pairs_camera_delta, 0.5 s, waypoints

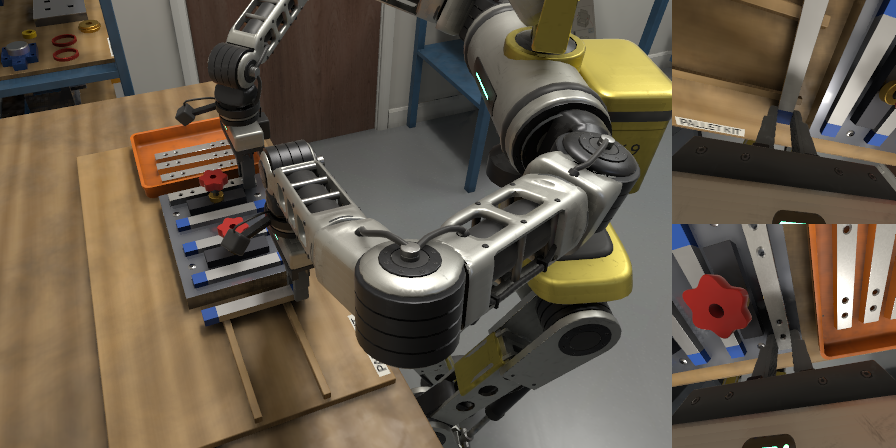R -156 -82 1020, 0 75 66, -38 -62 69, 19. L -55 88 842, 1 74 67, -38 -62 69, 19. Base. Camera 1520, 0 -75 -67

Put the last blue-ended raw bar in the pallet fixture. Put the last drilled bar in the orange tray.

R: position x=-13 y=-51 z=-2 rotation rx=-0.1 ry=+0.1 rz=+0.3 grip=-19 | L: position x=-15 y=-79 z=-23 rotation rx=+0.0 ry=-0.1 rz=+0.2 grip=-19 | base forward=+0 left=+0 turn_left=+0.0
